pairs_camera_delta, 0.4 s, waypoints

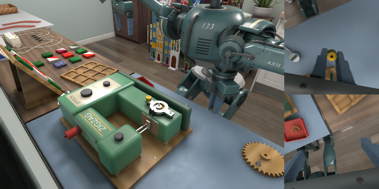R -84 -307 832, 1 81 58, -53 -49 69, 110. L 245 45 604, 1 82 58, 15 57 -81, 18. Base. Camera 471, -1 -81 -58

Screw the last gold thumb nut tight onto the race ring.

R: position x=+0 y=+0 z=+0 | L: position x=-26 y=-51 z=-49 rotation rx=-0.7 ry=-37.8 rz=-27.0 grip=-17 | base forward=+0 left=+0 turn_left=+0.0
